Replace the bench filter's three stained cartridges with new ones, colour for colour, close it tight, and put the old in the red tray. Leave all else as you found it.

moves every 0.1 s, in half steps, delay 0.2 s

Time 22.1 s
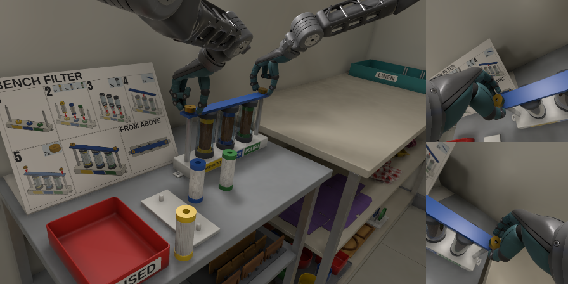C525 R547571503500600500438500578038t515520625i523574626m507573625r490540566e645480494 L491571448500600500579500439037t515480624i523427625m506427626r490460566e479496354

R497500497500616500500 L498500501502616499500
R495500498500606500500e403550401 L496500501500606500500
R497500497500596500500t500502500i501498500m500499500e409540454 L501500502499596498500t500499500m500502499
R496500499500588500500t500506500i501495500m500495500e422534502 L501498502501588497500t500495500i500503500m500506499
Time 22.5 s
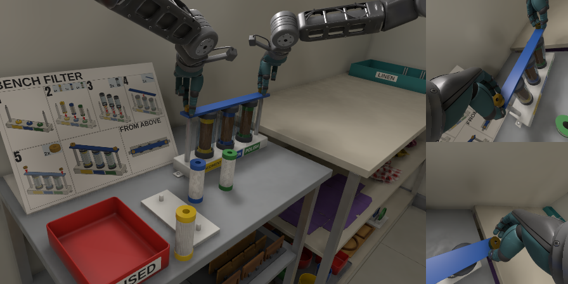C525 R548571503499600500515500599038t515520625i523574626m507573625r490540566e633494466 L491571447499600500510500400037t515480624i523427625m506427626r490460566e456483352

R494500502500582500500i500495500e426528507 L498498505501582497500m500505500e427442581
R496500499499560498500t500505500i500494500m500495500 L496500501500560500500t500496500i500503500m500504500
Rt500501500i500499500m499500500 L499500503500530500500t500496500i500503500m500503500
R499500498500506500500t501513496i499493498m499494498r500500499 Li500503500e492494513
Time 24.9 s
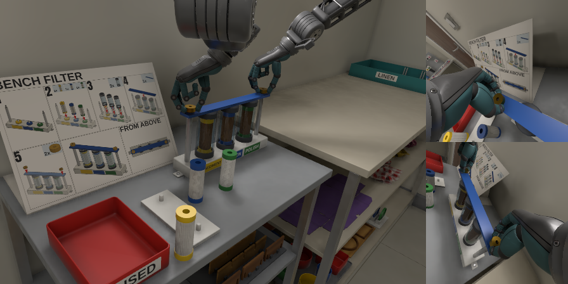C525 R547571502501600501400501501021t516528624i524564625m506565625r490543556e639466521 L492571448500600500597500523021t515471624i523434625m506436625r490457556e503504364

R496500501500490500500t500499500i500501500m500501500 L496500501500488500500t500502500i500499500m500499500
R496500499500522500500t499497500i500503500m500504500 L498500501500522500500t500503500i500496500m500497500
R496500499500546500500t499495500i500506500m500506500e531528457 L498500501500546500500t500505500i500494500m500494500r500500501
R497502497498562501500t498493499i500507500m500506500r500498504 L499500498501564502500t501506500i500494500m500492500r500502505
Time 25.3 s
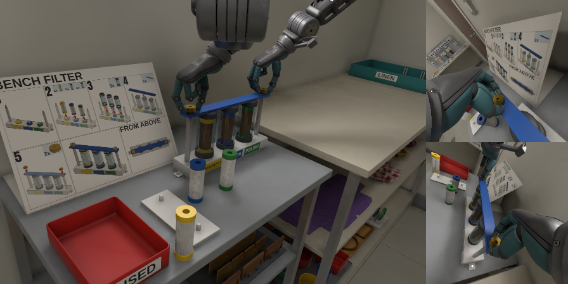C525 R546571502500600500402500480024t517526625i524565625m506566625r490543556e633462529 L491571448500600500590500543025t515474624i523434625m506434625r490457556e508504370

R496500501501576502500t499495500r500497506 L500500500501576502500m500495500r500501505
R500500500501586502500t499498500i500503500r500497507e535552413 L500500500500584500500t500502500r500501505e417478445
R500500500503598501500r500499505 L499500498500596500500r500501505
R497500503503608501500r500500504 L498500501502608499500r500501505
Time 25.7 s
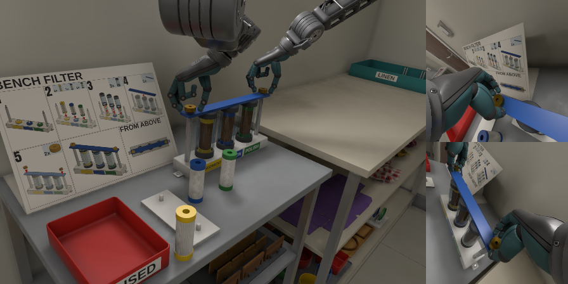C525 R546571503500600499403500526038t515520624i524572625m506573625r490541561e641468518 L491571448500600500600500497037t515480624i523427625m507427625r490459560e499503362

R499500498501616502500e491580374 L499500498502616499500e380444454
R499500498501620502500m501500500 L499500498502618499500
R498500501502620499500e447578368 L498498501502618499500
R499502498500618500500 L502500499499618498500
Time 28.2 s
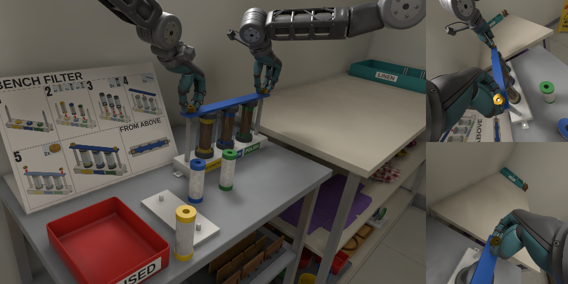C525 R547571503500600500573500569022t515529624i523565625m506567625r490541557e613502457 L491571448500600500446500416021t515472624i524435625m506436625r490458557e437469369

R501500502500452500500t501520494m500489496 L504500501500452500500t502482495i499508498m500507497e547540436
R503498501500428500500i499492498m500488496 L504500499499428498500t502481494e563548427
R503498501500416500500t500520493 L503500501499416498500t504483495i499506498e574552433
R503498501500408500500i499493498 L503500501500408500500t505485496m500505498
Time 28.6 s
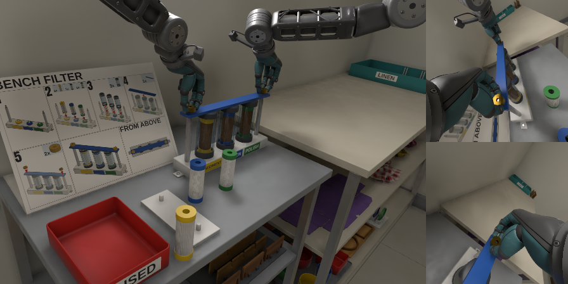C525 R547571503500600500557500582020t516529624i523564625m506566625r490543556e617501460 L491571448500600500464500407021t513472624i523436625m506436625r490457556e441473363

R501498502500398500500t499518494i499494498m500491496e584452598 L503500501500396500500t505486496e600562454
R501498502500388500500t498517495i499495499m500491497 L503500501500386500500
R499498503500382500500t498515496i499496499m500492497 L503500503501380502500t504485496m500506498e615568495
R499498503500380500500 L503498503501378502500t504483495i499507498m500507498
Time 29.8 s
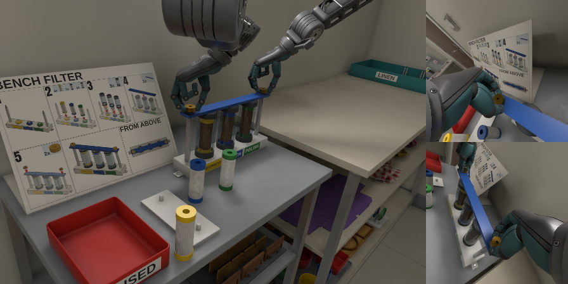C525 R547571502500600500400500502021t515528624i524564624m507566625r490544556e640467520 L492570448500600500598500522021t515471624i523435625m507436625r490457556e499504364

R497500503500486500500t500499500i500501500m500501500 L501500502500484500500t499501500i500499500m500499500
R496500501500518500500t499496500i500503500m500503500 L501498502500518500500t500503500i500497500m501497500
R496500501500542500500t498495500i500505500m500505500e530524460 L501500502500544500500t500505500i500495500m500495500e458496470
R497500497501560502500t498493500i500508501m500506500r500498504 L498500501500562500500t501507500i500493500m500492500r500502504
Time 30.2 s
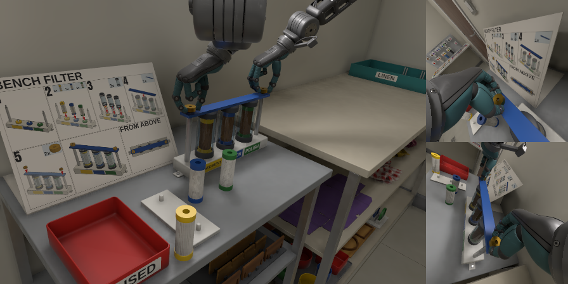C525 R546571503500600500402500480024t517527625i524565625m507567625r490544556e634462529 L492570448500600500590500544024t514473624i524433625m506434625r490457556e507505370

R496498501501572502500t499495500i500506501r500497506 L498500501500574500500i500495500m500492500r500503506
R501500497501582502500t500498500m499502500r500497507e536548415 L501500497500582500500i500498500m500496500r500502507
R500500500501594502500r500499506 L499500498503592501500t500501500m500501500r500500505
R496500501501606502500r500500504 L498500501503604501500m500502500r500500504e390458448
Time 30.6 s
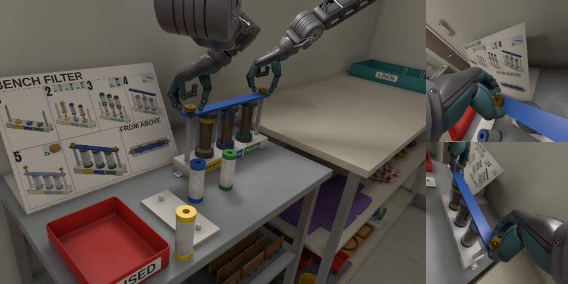C525 R546570503500600500403500523038t515520625i524573625m507573625r490541560e641468518 L492570448500600500600500500038t515479624i524426625m507425625r490460561e497503363

R499500498501616502500 L499500498500614500500
R500500500503618501500r500500501e472582361 L499500498500618500500
R500500500502618499500 L500500500502618499500
R497502499500618500500e426574369 L498500501501618497500
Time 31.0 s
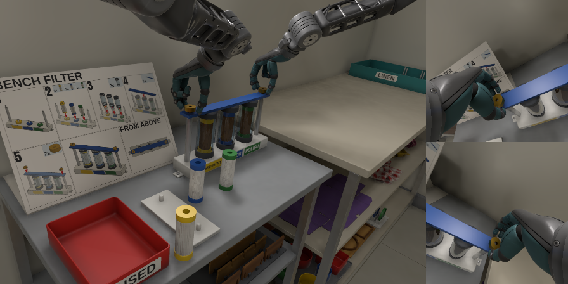C525 R547570503499600500445500583038t515520625i524573626m506573625r490540565e644481496 L492570448499600499574500432038t515480624i524426625m507427625r490460566e477495353

R499502496500612500500 L498500501501612497500
R499500496500602500500 L497498503502602499500e401436544
R499500498500594500500t500506500i500494500m500495500e413538433 L501500502502592499500t500496500i500505500m500505500
R497500499500586500500 L497500503500586500500i500509500e420442573
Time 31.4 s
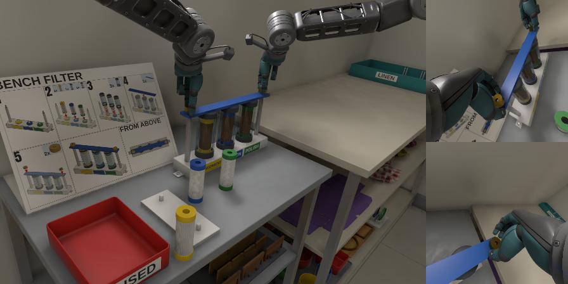C525 R547571504499600500521500598038t515520625i524573626m506573625r490540566e632495470 L492571447499600500503500400038t515480624i524426625m507427625r490460566e455482352

R496500499500576500500t500505500i500494500m500495500 L497500503499576498500t500496500i500504500m500505500e435448578
R497500497499548498500t500501500i500499500m500499500 L497498503499548498500t500496500i500504500m500504500
Rt501512497i499494498m500494498r500500499 Lm500503500
R500500500500502500500t502524493i498488497m500489496r500500497 Lt500496500
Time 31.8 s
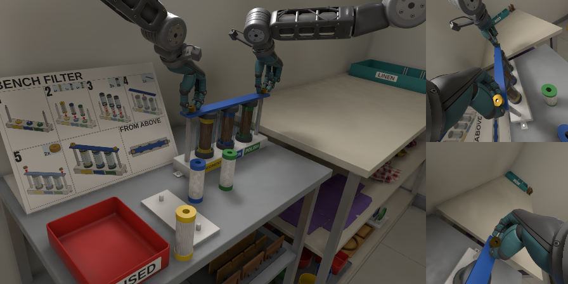C525 R547571503499600500571500571027t515525625i524567626m506568625r490540566e615501458 L492571447500600500449500414028t515476624i524433625m507432625r490460566e440471365

Rt502526491i498487496m500487495 Lt501494499i499502500m500503499
R500500500r500500497 L500500500500500500500t502480494i499509497m499510496r500500498
R501500502500484500500r500500497 L503502501500486500500t504469488i498515495m499516493r500500497
R501500502500458500500t502522493e546492533 L503500501500458500500r500500497e539534448
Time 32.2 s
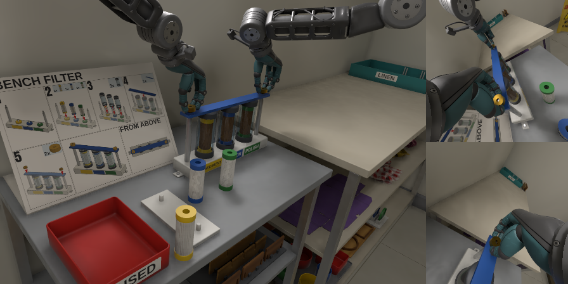C525 R547571503500600500573500568021t515529624i524565625m506566625r490540563e612502457 L492571448500600500446500416023t515473624i523434625m506434625r490460566e437469369

R501500502500434500500t502521493i498489497m499489496r500500497 L504500501499434498500t503472489m500514494r500500497
R501500502499422498500t502519494i499490498m500491497 L503500501499422498500t503474490i498512496m500514495r500500497
R501500502499418498500t502517495i499492498m500492497r500501497 L503500501500418500500t503477492i498510497m500511496r500500497e585556436
R501500502500410500500t501514496i499493498m500493498 L503500501500408500500t503481494i498508498m499510497r500499497
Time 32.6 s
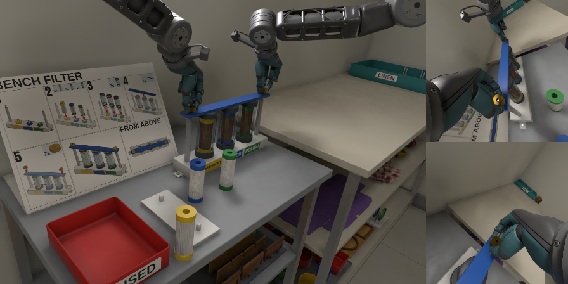C525 R547571503500600500548500588021t515529624i524564625m506566625r490540559e620500462 L492571447500600500474500403020t514471624i524436625m506436625r490460562e444474360

R499500503500398500500t500512497i499495499m500495499e580446605 L501500502500394500500t503485496i499507498m499508497r500499497
R501500502500386500500t500510497i499497499m500496499r500501499 L501500502500384500500t503488497i499506499m500507498e617568484
R499500503500382500500t500509498 L501500502501380502500t503490498i499505499m500506498r500499498
R499500503500380500500t500509498m501497499r500501499 L501500502501380502500t503491498i499504499m500505498e626564525
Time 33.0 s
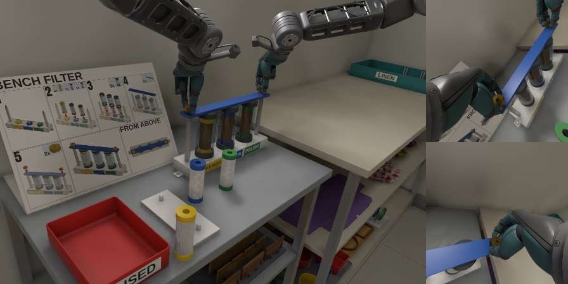C525 R547571503500600500484500599022t515528624i524564625m506566625r490541557e635493477 L492570448501600500539499408021t514472624i524436625m506435625r490459558e462486349

R498500501499380498500t500512497m501496499 L503500501498380501500i499503499r500499499
R498500501497386499500t500515496i499495499m500495498 L501500502498386501500r500499499
R499500503497398499500r500501500 L502500499498394501500t503488497i499505499m500506498e609536561
R499500504498406501500t499514496m500494498 L502500499500404500500t503485496i499507498m500508497
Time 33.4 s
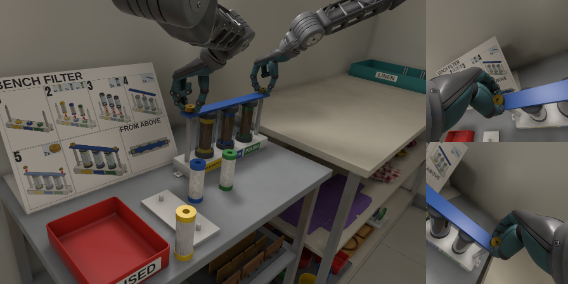C525 R546571503501600501417500555022t516527624i523563625m506565625r490543556e644477503 L491570448500600500594500466022t514472624i524436625m506435625r490458556e486498353

R499500504498418501500t498513496 L503500501500416500500t503484496i499508498m500509497e563518563
R499498504498428501500i500497499m500495498 L503500501498426501500
R498498505500448500500t498506498i500498499m500497499e460468555 L501500502498446501500t501493498i499504499m500504499
R498498507501472502500t500500501i499500500m499500500 L503500501499470498500t500501500i499500500m500499500
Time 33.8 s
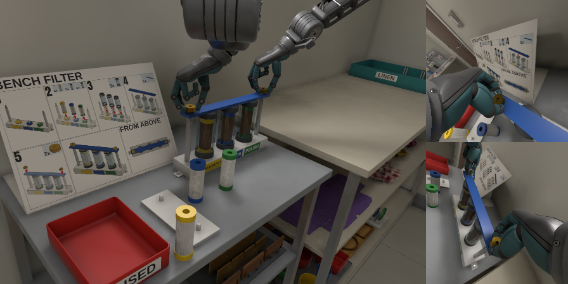C525 R546571502500600500400500496020t517528624i523563625m506565625r490543556e639466522 L491570448500600501596500528021t515472624i524435625m506435625r490457556e505504364

R497500503500502500500t499497500i499501500m500502500 L502500499500502500500t500503500i500498500m500498500
R497500503500532500500t499496500i500504500m500504500e522518471 L503500501500532500500t500504500i500496500m500496500
R497500499500552500500t499493500i500508500m500507500r500499502 L502500499500554500500t500507500i500493500m500493500r500501502
R497500499501568502500t498494500i500509500r500499505 L498500501500568500500t500505500i499493500m500493500r500501505e434490451
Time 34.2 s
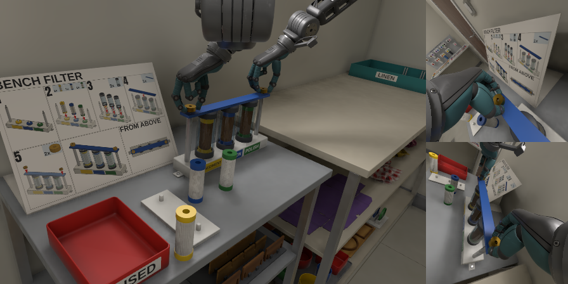C525 R546570503500600500401500483025t518526625i523565625m506567625r490543556e634462528 L492570448500600500591500541026t515474624i524433625m506433625r490457556e510504370

R498500501501578502500t498497500i500506500m500503500r500499505 L498500501500578500500i500496500m500496500r500501505
R498500501501586502500i500502500r500499505e530552411 L497500499500586500500i500499500m501499500r500501506
R499500503501598502500r500499505 L500500500502598499500r500501505
R498500501501610502500r500498504 L500500500502610499500m500501500r500501504e384454448
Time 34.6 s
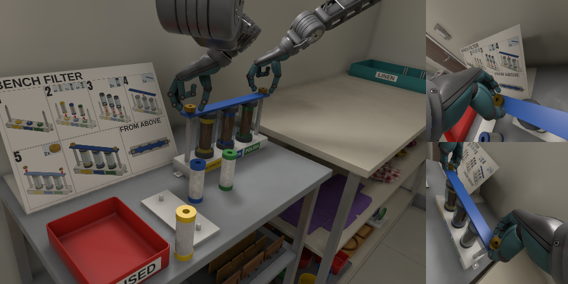C525 R546570503500600500405500531038t515520624i523574625m506573625r490542561e642469515 L492570448500600499600500493038t515479624i524426625m506426625r490459561e498503361

R499502498501618502500 L499500498502616499500
R497500499502620499500e459582362 L498500501502618499500
R500500500502620499500 L499500503502618499500
R497500499502616499500 L498498501502616499500
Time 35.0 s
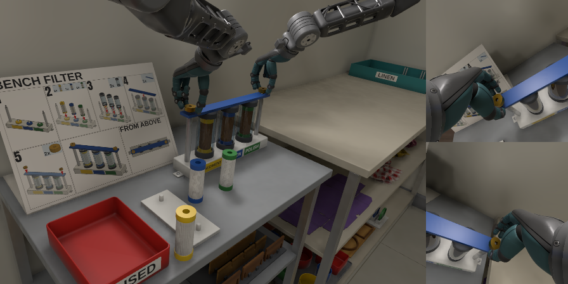C525 R547570504499600500453500588038t515520624i523574625m506573625r490540566e643483493 L492570448500600500567500425038t515480624i524426625m506427625r490460565e477494351

R499502496500606500500e413556393 L498498501502608499500e391436533
R497500497500598500500e411544421 L498498501501598497500
R498500501500590500500t500505500i500495500m501495500e414534448 L498500505499590498500t500496500i500505500m500505500e410442568
R497500499500584500500 L499500503499582498500e424446578
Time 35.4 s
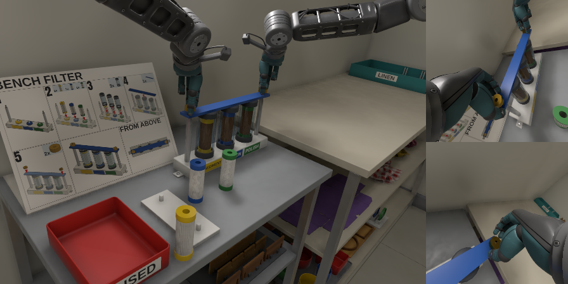C525 R547571503499600500529500596038t515520624i523574625m506573625r490540566e630496468 L492571447499600500494500400038t515480624i524426625m506427625r490460566e454481352

R497500497500562500500t500505500i500495500m500495500 L499500503502562499500t500496500i500506500m500505500e444456569
R497500497500532500500t500504500i500495500m500496500 L497498503502532499500t500496500i500505500m500504500
Rt499500500i501500500m499500500 Lm500503500
Rt500509498i500497499m500495498r500500499 Lt500496500
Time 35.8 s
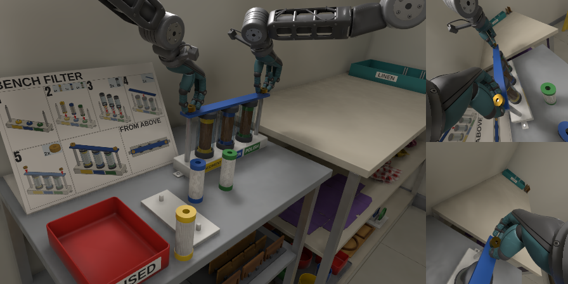C525 R547571503500600501572500569028t515525624i523568625m506568625r490540566e614502458 L491570447499600501447500415028t515475624i524433626m506432625r490460566e439471366

R498500501t502519494i499492497m500491496r500500497 Lt501493499i499504499m500503499
Rt501516496i499492498m500491497 Lt502486496i499507498m500507497r500500497
Rt502517495i499491498m499490497r500500497 Lt502486496
Rt502520493i499490497m499489496r500500497 Lt501484496i499508498m500508497r500500497
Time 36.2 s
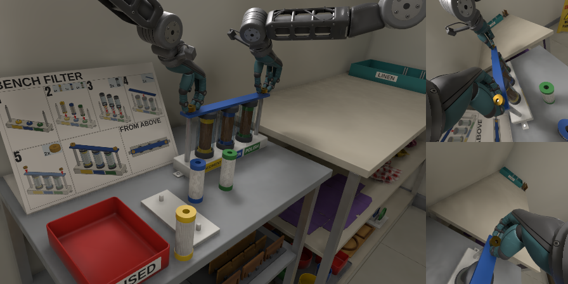C525 R547571503500600500573500568022t515529624i524566625m506566625r490540564e613502457 L492570447500600500446500416023t515473624i524436625m506435625r490460565e438469368

R498498505t502521493m500489496 Lt501486496i499507498r500500497
Rt502519494i498491498m500490497r500500497 Lm500507498
Lt501487497i499505499m500506499r500500497
Rt503520493m500490496r500501497 Lt501488497m500505498r500499497
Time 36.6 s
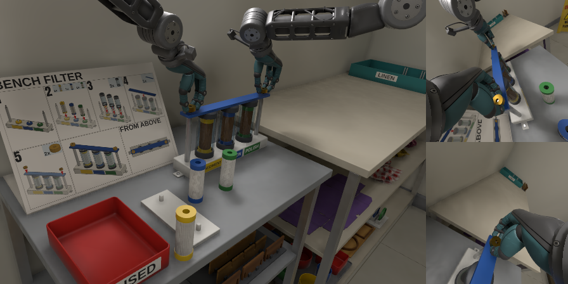C525 R547571503500600500573500568021t515529624i524565624m506565625r490540560e612502457 L492571447500600500446500416021t515473624i524437625m506436625r490460561e438469368

Lt500489498i499504499m500505498
R499500503500496500500t503517495i499493498m500492497 L501500502500496500500t500492498i500503499m500504498r500499498
R499498503500472500500t502516495r500501499 L501500502498472501500r500499498e526524465
R499498503500444500500i499494498 L501500502498446501500t500492498m500503499e552542437
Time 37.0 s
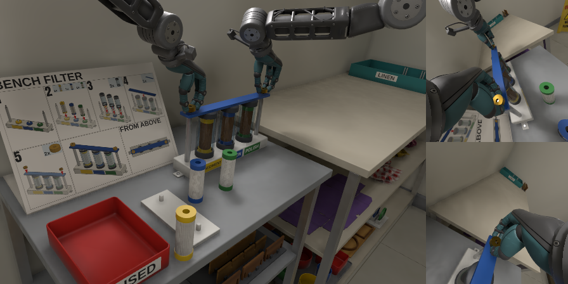C525 R547571503500600500573500568021t514529624i523565625m505565625r490541557e612502457 L492570447500600500446500416022t515473624i524437625m506436625r490459558e438469368

R499498503500422500500t502515496m501492497r500502499 L503500501500424500500t501490498r500499499e568550427
R499498503500412500500 L501500502500414500500t503487497i499504499m499506498
R499498503500404500500t502517495i499493498e585462584 L499500503502404499500t503487497e591558444
R497498503500394500500t502518494i499494498 L499500503500394500500i499505499m499507498
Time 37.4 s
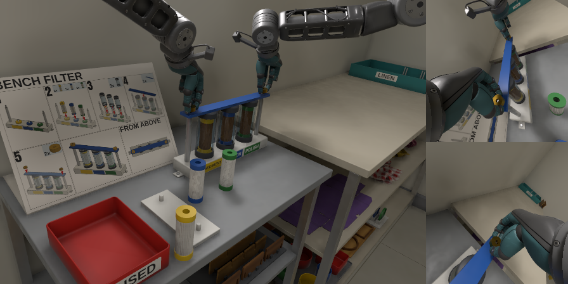C525 R547571503500600500541500591022t515528624i523564625m506565625r490543556e622500463 L492570448500600499482499402022t513473624i524437625m507435625r490457556e446476358

R497498503500386500500m500492497e577436621 L499500503500384500500m500507498e612566481
R497498503500382500500t502519494 L500500500500380500500
R497498503500380500500t502522493i499493498m500490496 L500500500501380502500t502490498i499504499m500505498
R496498501500380500500t502524492i499492498e522416634 L500500500498380501500t502492498i499503499e617560543
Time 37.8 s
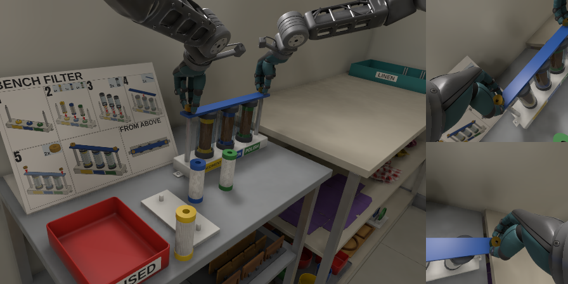C525 R547571503500600500469500595022t515528624i523564624m506565625r490543556e638490482 L492570448501600500554499416021t514473624i524437625m506435625r490457556e465488350

R496498501498384501500t502525492m500490496 L500500500498384501500t502493499m500504499e604550561
R496498501497394499500t501524492 L500500500498394501500t502494499r500500501
R496498501498402501500t501522493i499494498m500492497 L502500499498404501500
R496498501498414501500t500520494m500493497 L502500499497416499500t502494499i500503499r500500502e579520561
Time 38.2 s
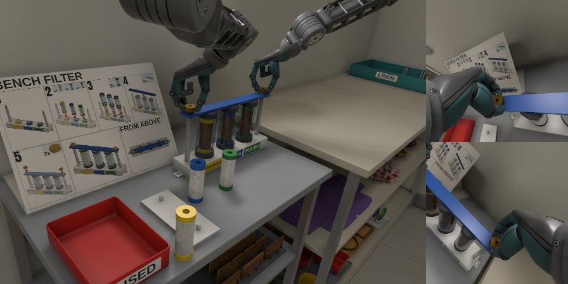C525 R547571503501600500410500543021t516528624i523563625m506564625r490543556e643474508 L491570448500600501598500481022t514473624i524437625m506435625r490457556e488500356

R498498501498426501500t500518495i499495499 L504500499497426499500t501495499m500503499r500501502
R497498503500442500500t499511497i500497499m500496498e461468556 L502500499497442499500t500497499i500502499m500502499r500500501
R497498503500466500500t500502500i500499500m500499500 L503500501498466501500t500499500i499500500m500501500r500500499
R498498501498496501500t499498500i500501500m500502500 L502500499498496501500t500502500i499499500m500499500
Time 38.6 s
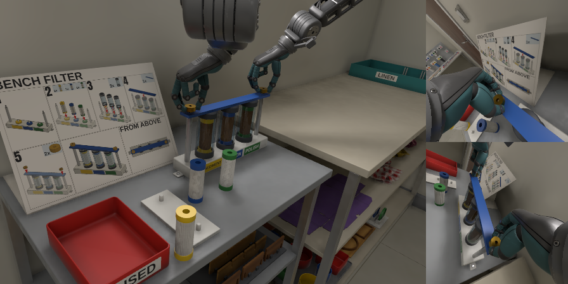C525 R546570503500600500401500487021t517527624i523564625m506564625r490543556e636464525 L491570448500600501593500537022t515473624i524436625m506435626r490458558e505504367

R498500501498526501500t498497500i499503500m500504500e519512476 L503500501500528500500t500504500i499497500m500497500
R499500498500548500500t498494499i500507500m500508500r500499502e535526454 L502500499499550498500t500508500i500491500m500492500r500500501
R497500497501566502500t498494499i500508500r500499505 L500500500500566500500t500505500i500491500m500492500r500501505
R499500498501576502500t499497500i500505501m500505501r500497506 L500500500500578500500i500494500m500496500r500502506e426484448
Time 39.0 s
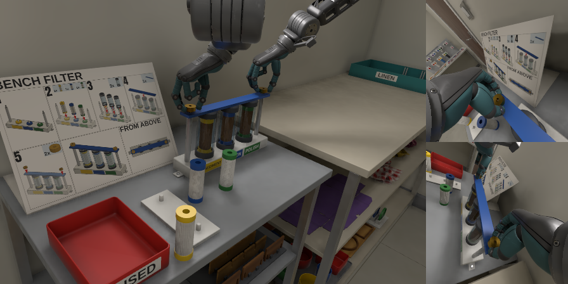C525 R546570503500600500401500490028t516524624i523567625m506567625r490543556e635463527 L492570448500600500594500534028t515476624i524433626m506432626r490458557e507505369

R499500498501584502500i500502500r500498506e532552412 L500500500502586499500i500499500r500501505
R499500503503596501500r500499505 L500500500502596499500r500501504
R498500501501610502500t500501500 L500500500502608499500
R501502497500618500500r500500502e488580366 L499500498500616500500r500500502e379444458
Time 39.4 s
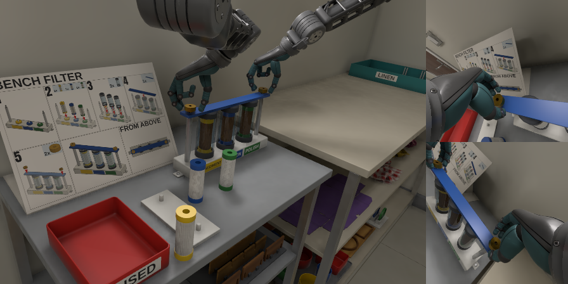C525 R546570503500600500410500543038t515519624i524573625m506573625r490540563e643471512 L492570448500600500598500480039t515480624i524426626m507426626r490459563e493502359

R499502498500618500500 L498500501500618500500t500499500r500500501
R498500501502618499500 L499500503502618499500
R501500497502618499500e422570371 L502500499501616497500e386430507
R499500496500610500500 L497498499502608499500
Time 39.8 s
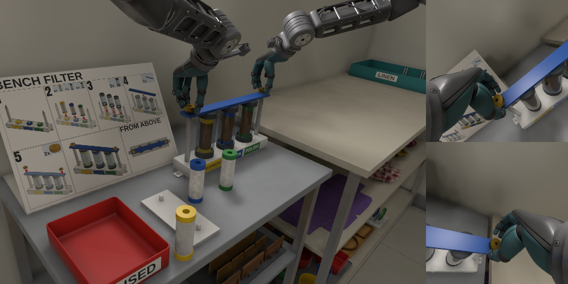C525 R546570504499600500468500595038t515520624i524573625m506573626r490540566e641486487 L492570448499600499553500415038t515480624i524427626m506426626r490460566e470492351

R496500499500598500500 L495498504502600499500
R499502498500590500500t500504500i500496500m501495499e413534442 L501500502501592497500t500495500i500505500m500506500
R499502498500584500500m501495499 L499500503499584498500e421444577
R496500501500568500500t500504500i500496500m500495500 L495498504500568500500t500495500i500506500m500506500e441452572
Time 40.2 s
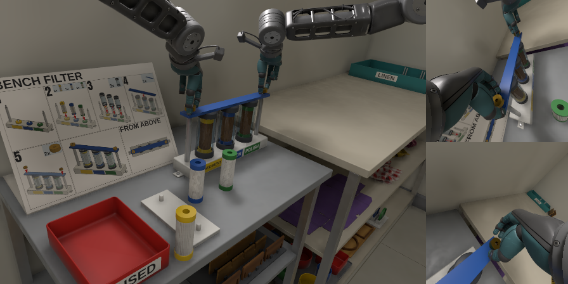C525 R547571503500600500541500591038t515520624i524573625m506573625r490540566e626498464 L492571447499600500482500402037t515479624i524427626m506427626r490460566e450479355

R499500496499538498500t500504500i500496500m500496500 L499500503499538498500t500496500i500505500m500504500
Ri500496500 L499500503499514498500t500493498i500503499m500504498
Rt500504500m499500500 Lt501482494i499508497m499509496r500500497
Rt500509498i499498499m499496498r500500499 Lt503472490i498512496m499512495
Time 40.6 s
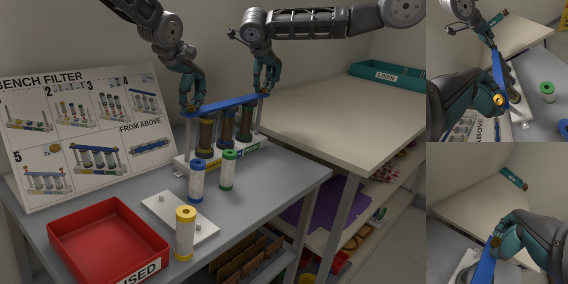C525 R547571503500600500573500568027t515525624i524567625m507568625r490540566e612502457 L492570447500600500446500416025t515474625i524434626m506434626r490460566e438469367

Rt501517495i499494498m500491497r500500497 Lt503472490i498512496m499512495r500500497
Rt501517495i499493498m500490497 Lt503472490m500512495r500500497
Rt501519494i499491498m500489496r500500497 Lt503474490m500511495
R501500502t502522492i499490497m500488495r500500497 Lt503477492i499510497m500509496r500500497
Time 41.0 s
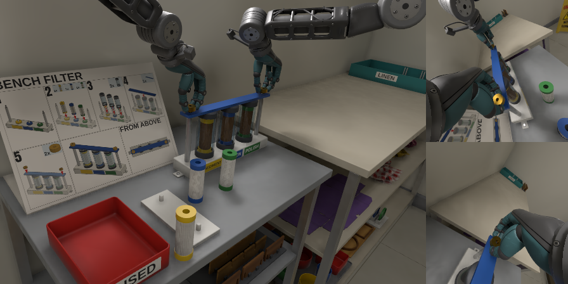C525 R547571503500600500573500569023t516529624i523566625m506567625r490540564e612502457 L491571447500600500446500416021t515472624i523435625m506436624r490460563e437469369

Rt502521493m500489496r500500497 Lt502481494i499508498m500507497r500499497
Rt502519494i499492498r500500497 Lt502484495i499506498m500506497
Rt502518494m499490496r500501497 Lt502487496i499505498m500505498r500499498
Rt501516495i498494498m499491497 Lt501489497i499504499m500504499r500499498
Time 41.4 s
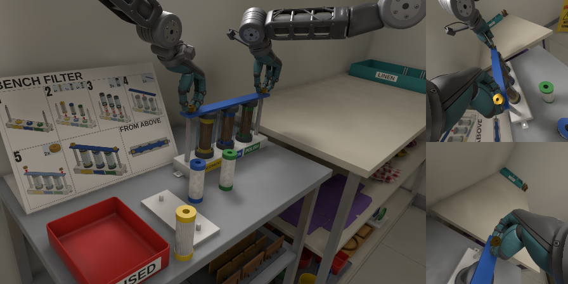C525 R547571503500600500573500569021t515529624i524565624m506566625r490540560e612502457 L491571447500600500446500416021t515472624i523435625m506436625r490459559e437469369

Rt501514495m500492497r500501498 L503498503502498499500t501486496i499506499m500505498
R503500501500478500500i499494498r500501498 L505498502500476500500t502478492i499510497m500509496r500499499e522522467
R503500501500450500500t502517495i499493498m500491497 L505500502500450500500t503474491i499511497m500511496e546540439
R503498501500426500500t502521493i499491497m500489496r499501499 L505500502500426500500t503472490i499513496m499512495e566550428
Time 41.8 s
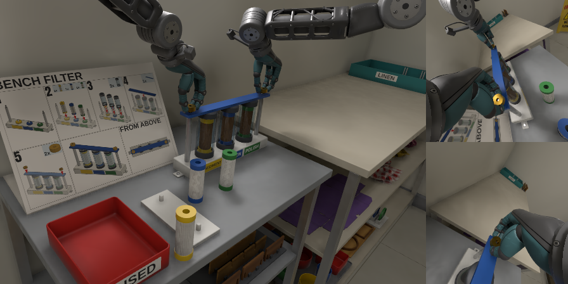C525 R547571503500600500572500569022t515528624i523565624m506566625r490541557e612502457 L491570447500600500447500415022t515472624i523435625m506436625r490458556e437469368

R501498502500416500500t502527490i499489496m500487495 L503498503500414500500
R501500502500408500500t502531488i498486496m500485494r500501500e584464581 L503498503502406499500t505475491i498511497m500511496e587558441
R499498503500396500500t503534485i498485495m500484493 L501498504502394499500t505477493i498509498m500510497
R499498503500388500500i498486495 L501498504500384500500t505480494i498508498m500509497e608568476
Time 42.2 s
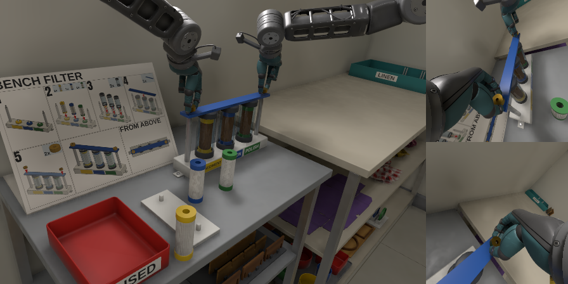C525 R547571503500600500529500596021t516529623i524564624m506565624r489543556e625498466 L492570447500600499495499400020t513472624i524436625m505436624r490457556e449478356

R499498503500382500500t502530487i498488496m500486494 L501498504500380500500t505483496i499507498m500507498
R497498503500382500500t501526490i498490497m499488495e546420636 L501500504501380502500t504487497i499505498m500506498e621568518
R497498503500380500500t500522492i498492498m500490496 L501500502501378502500t504490498i499504499m500504499e614562540
R497498503497384499500t500519494i499494498m500491497 L501498502500380500500t503492498i499503499m500503499
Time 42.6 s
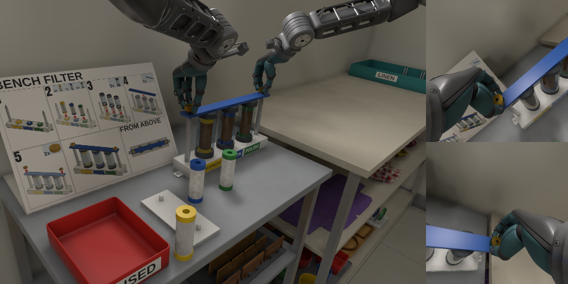C525 R547571503500600500453500588020t516529623i524564624m506565624r490543556e641487487 L492570448501600500566499425021t514472624i524436625m506436625r490457556e469490350

R497498503497394499500t499517495i499495498m500493497 L501498502498390501500e604544559
R497500503498402501500t499516496i499496499m500494498 L501500502498400501500t504490498i500504499m500505499
R497500503498412501500t499514496 L500500500498412501500t504487496i499507498m500507497
R497498503498424501500t500519494i499494499m500493498 L500498500498422501500t504484496i499508498m500508497
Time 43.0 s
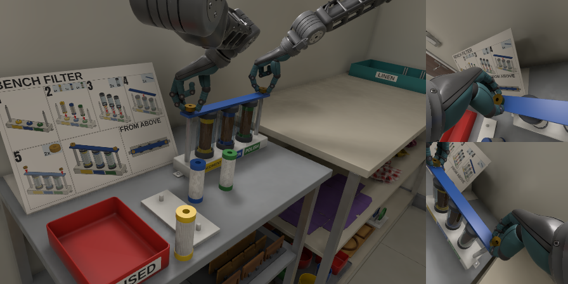C525 R547570502501600500405501530022t516528624i524564624m506565624r490543556e643472512 L492570448500600500600500494023t514472624i523435625m506434625r490457556e491501359

R497500503500440500500t500515496i499495499m500494498e456466560 L500500500498436501500t502489497i499506498m500506498e553510547
R498500505500462500500t500504499i500499499m500498499 L500500500500460500500t500497500i500502500m500501500
R497500503500488500500t499498500i500501500m500501500 L500498500500488500500t499502500i500499500m500498500
R496500501500522500500t499496500i500503500m500504500 L502500499500520500500t500504500i500497500m500496500
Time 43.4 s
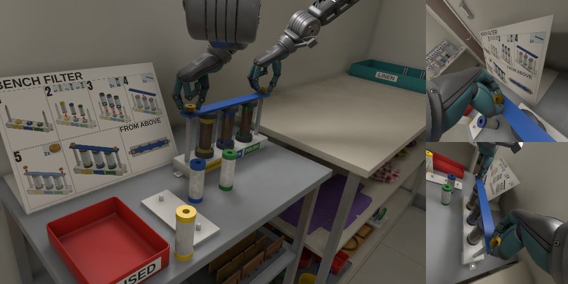C525 R546570502500600501402500481022t517528624i524564625m505565625r490543556e635462527 L492570448500600500591500542022t515472624i524434625m506435625r490457556e505505369

R496500499500546500500t498494500i500505500m500506500e533528454 L502500499501544502500t500505500i500495500m500494500
R497500497498562501500t498494500i500507500m500506500r500498505 L499500498501562502500t500506500i500493500m500493500r500502505
R496500501501574502500t499496500i500505500r500497506 L498500501500574500500m500496500r500502506
R498500501501582502500i500502501m501502501r500498507 L498500501500582500500t501502500i500498500r500502506e419478450
